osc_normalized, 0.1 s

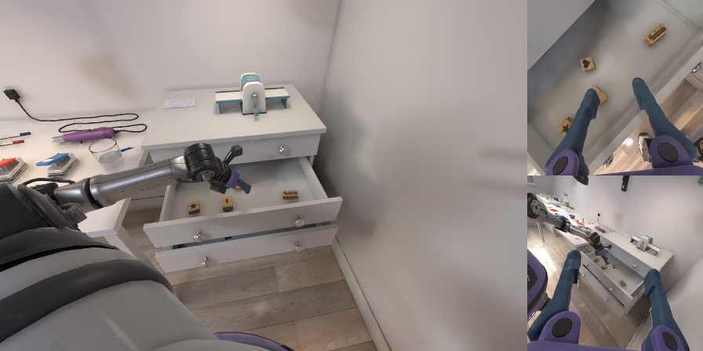R 437 -107 1113, 5 99 -15, 100 -6 -4, 100. L 451 389 759, 54 4 -84, 19 -98 8, 54. Camera 108 47 1242, 60 42 -68, 57 -82 0

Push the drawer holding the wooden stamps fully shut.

[0.000, 0.000, 0.000, 0.000, 0.000, 0.000, -1.00, -0.070, -0.129, 0.000, -0.033, 0.011, -0.038, -0.09]
